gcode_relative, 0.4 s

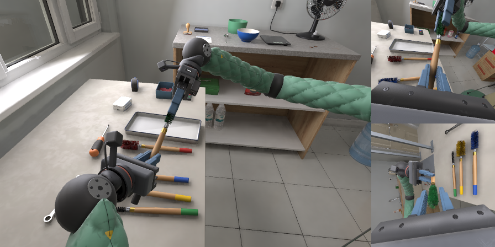R 799 -150 267, 16 82 -55, 23 -57 -79, 30. L 821 -36 200, -17 -91 -38, -98 19 0, 17. Camera 680 308 577, 14 -79 -59, -98 -20 4

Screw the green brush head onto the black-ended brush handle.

T1 G91 G1 X0.8 Y0.0 Z-0.1 A-4.3 B-14.6 C11.0 S14.9
T2 G91 G1 X0.0 Y0.0 Z0.0 A0.0 B0.0 C0.0 S0.4
